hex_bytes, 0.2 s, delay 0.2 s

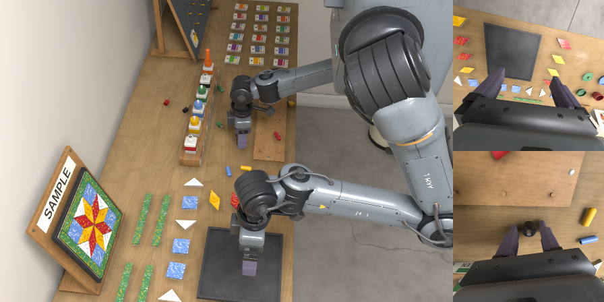R 51 1099 1048, 0 100 0, 9 0 -100, 44. L 58 910 529, 0 100 0, -11 0 -99, 94. Base. Camera 1119, 0 74 67, 100 0 0

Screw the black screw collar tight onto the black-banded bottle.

80080080080080080088F800800800800800800000800800800
